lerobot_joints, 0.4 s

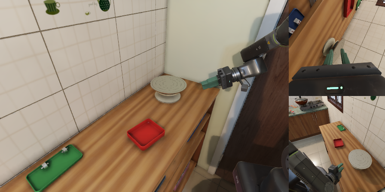R joints 82 37 90 69 75 -56, 296 -412 123, 90 12 -43, 34 43 84, 24. Torso joints 409. Base. Camera 426 297 520, 20 -80 -57, -97 -22 -3
{"j1.pos": 82.3, "j2.pos": 36.6, "j3.pos": 90.2, "j4.pos": 69.4, "j5.pos": 75.1, "j6.pos": -56.4, "grip.pos": 22, "t1.pos": 408.5, "forward.pos": 0.0, "left.pos": 0.0, "turn_left.pos": 0.0}

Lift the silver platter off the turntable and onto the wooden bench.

{"j1.pos": 85.2, "j2.pos": 42.2, "j3.pos": 94.6, "j4.pos": 84.0, "j5.pos": 76.5, "j6.pos": -59.4, "grip.pos": 22, "t1.pos": 408.6, "forward.pos": -0.1, "left.pos": -0.1, "turn_left.pos": 0.0}
